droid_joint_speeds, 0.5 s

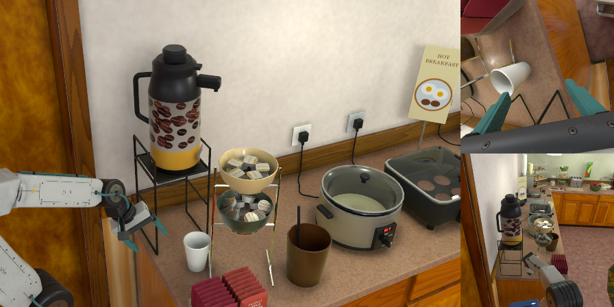R joints 34 -28 147 -24 36 -43, 482 -257 157, 24 -45 -86, -36 78 -51, 87. Camera -693 -613 1224, 84 9 -53, 14 -99 5

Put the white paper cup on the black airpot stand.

[0.16, 0.14, 0.00, 0.59, -0.11, 0.71, 0.33]
